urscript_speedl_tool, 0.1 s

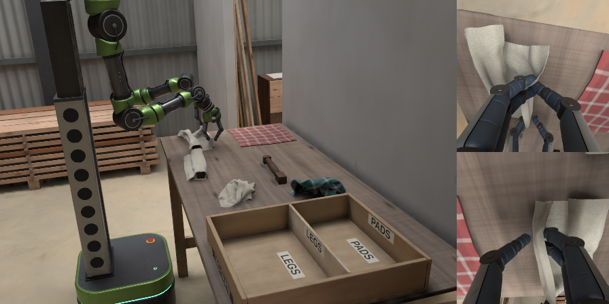R -103 646 1933, 0 100 1, -97 0 -26, 6, tips 0 -12 146, 12 11 147, -12 11 147. L -152 611 2067, 3 99 -10, 96 0 29, 0, tips 0 7 146, 12 -3 148, -12 -1 147. Base. Camera 685, -2 35 94, 100 4 0

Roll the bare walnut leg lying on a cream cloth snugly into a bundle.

speedl(in_tool([0.000, 0.005, -0.001, 0.00, 0.00, 0.00]), a=5) # right
rq_move(255) # right
set_thumb([0.000, 0.015, 0.000]) # right
set_index([0.000, -0.017, 0.000]) # right
set_middle([0.000, -0.017, 0.001]) # right
speedl(in_tool([0.000, 0.000, 0.000, 0.00, 0.00, 0.00]), a=5) # left
rq_move(255) # left
set_thumb([0.000, 0.000, 0.000]) # left
set_index([0.000, 0.000, 0.000]) # left
set_middle([0.000, 0.000, 0.000]) # left
set_base([0.000, 0.000, 0.00])
